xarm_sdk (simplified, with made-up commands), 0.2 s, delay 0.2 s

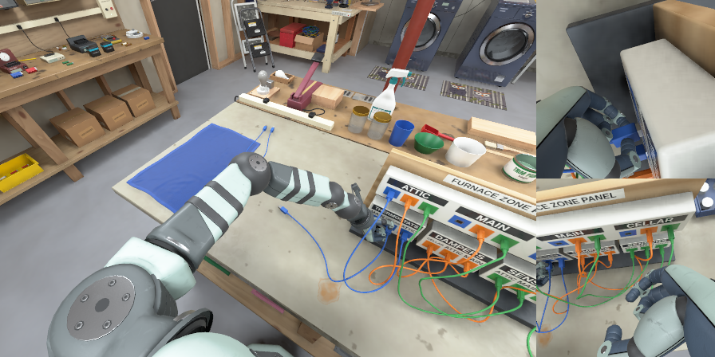R 463 -333 349, -19 79 -58, 59 -38 -72, 20, tips 14 17 90, 14 62 91, 5 37 63, -8 34 55. L 607 -83 75, 54 -84 -11, 20 0 98, 1, tips 10 -30 89, 15 -50 93, 5 -38 52, -9 -36 47. Base. Head 33 48. Camera 116 42 680, 57 37 -74, 55 -84 0
right.set_servo_cartesian([463.3, -332.9, 348.9, -128.9, -23.1, 31.3])
right.set_gripper_position(211)
right.move_thumb(13.6, 16.9, 90.3)
right.move_index(13.9, 62.1, 91.3)
right.move_middle(5.3, 36.9, 62.6)
right.move_ring(-8.2, 34.1, 55.3)
left.set_servo_cartesian([607.1, -83.3, 74.9, 96.1, 9.5, 33.6])
left.set_gripper_position(15)
left.move_thumb(9.8, -30.1, 89.5)
left.move_index(14.8, -50.4, 93.3)
left.move_middle(5.2, -37.8, 51.9)
left.move_ring(-8.7, -36.1, 47.0)
base.move(0.0, 0.0, 0.0)
head.move(33.1, 47.6)

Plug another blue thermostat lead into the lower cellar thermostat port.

right.set_servo_cartesian([466.0, -333.2, 347.7, -129.0, -22.9, 31.4])
right.set_gripper_position(212)
right.move_thumb(13.7, 16.8, 90.3)
right.move_middle(5.3, 36.9, 62.7)
left.set_servo_cartesian([613.4, -83.4, 74.8, 96.2, 9.5, 33.6])
left.set_gripper_position(0)
left.move_thumb(18.9, -55.3, 69.5)
left.move_index(22.7, -21.9, 67.1)
left.move_middle(5.2, -37.6, 52.7)
left.move_ring(-8.7, -35.6, 47.4)
base.move(0.1, -0.1, 0.0)
head.move(32.9, 47.6)
